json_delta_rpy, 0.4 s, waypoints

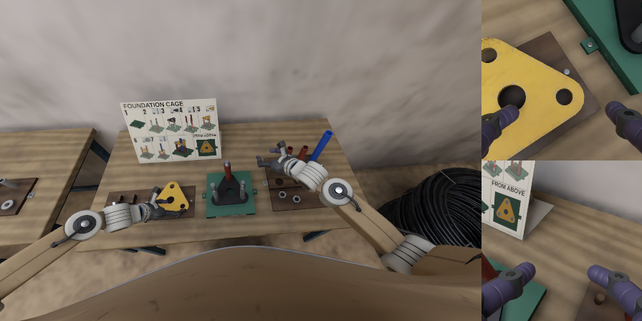R 473 -140 196, 74 35 -57, 43 -90 -1, 48, tips 0 -33 146, 0 32 147. L 340 240 72, 39 -35 -85, -50 -86 12, 80, tips 0 49 146, 0 -48 146. Base. Head -5 57. Camera 83 -5 774, 54 -5 -84, -9 -100 0

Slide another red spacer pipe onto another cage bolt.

{"right": {"position": {"x": 25.2, "y": -135.6, "z": -52.3}, "rotation": {"roll": -0.2, "pitch": -0.2, "yaw": -17.6}, "thumb": {"thumb_x": 0.0, "thumb_y": -0.1, "thumb_z": 0.0}, "index": {"index_x": 0.0, "index_y": -0.2, "index_z": 0.0}}, "left": {"position": {"x": 0.1, "y": -0.3, "z": 0.0}, "grip": 0.64, "thumb": {"thumb_x": 0.0, "thumb_y": 0.1, "thumb_z": 0.0}, "index": {"index_x": 0.0, "index_y": 0.4, "index_z": -0.1}}, "base": {"forward": 0.1, "left": 0.0, "turn_left": 0.0}, "head": {"pan": 0.0, "tilt": -0.1}}
